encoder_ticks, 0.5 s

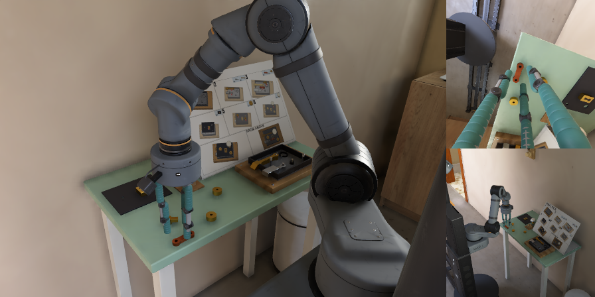R joints 41 -78 21 117 -12 48 53, 434 91 38, 0 1 -100, 48 88 1, 40. Torso joints 632. Base. Camera -94 402 558, 68 -56 -47, -63 -78 1
2509,1165,2289,3380,1907,2597,2649,40,632,0,0,2048

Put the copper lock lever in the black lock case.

2521,1160,2314,3395,1921,2549,2656,40,632,0,0,2048
